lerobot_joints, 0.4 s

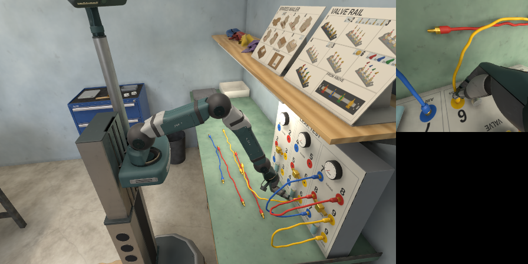R joints 4 63 90 -8 -129, 707 -84 80, 73 -52 -44, -3 62 -78, 0, tips 17 37 127, 17 52 126, 6 46 63. Torso joints 780. Base. Camera 265 -769 909, 3 86 -52, 100 -7 -6
{"j1.pos": 4.3, "j2.pos": 63.1, "j3.pos": 90.1, "j4.pos": -7.5, "j5.pos": -129.1, "grip.pos": 0, "thumb_x.pos": 16.9, "thumb_y.pos": 36.8, "thumb_z.pos": 126.8, "index_x.pos": 16.6, "index_y.pos": 52.2, "index_z.pos": 125.8, "middle_x.pos": 6.0, "middle_y.pos": 45.6, "middle_z.pos": 62.7, "t1.pos": 780.4, "forward.pos": 0.0, "left.pos": 0.0, "turn_left.pos": 0.0}

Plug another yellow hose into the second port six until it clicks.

{"j1.pos": 4.1, "j2.pos": 64.0, "j3.pos": 87.8, "j4.pos": -6.9, "j5.pos": -129.4, "grip.pos": 0, "thumb_x.pos": 21.0, "thumb_y.pos": 84.9, "thumb_z.pos": 102.9, "index_x.pos": 25.8, "index_y.pos": 12.6, "index_z.pos": 100.7, "middle_x.pos": 6.1, "middle_y.pos": 45.2, "middle_z.pos": 62.1, "t1.pos": 780.5, "forward.pos": 0.1, "left.pos": 0.0, "turn_left.pos": 0.0}
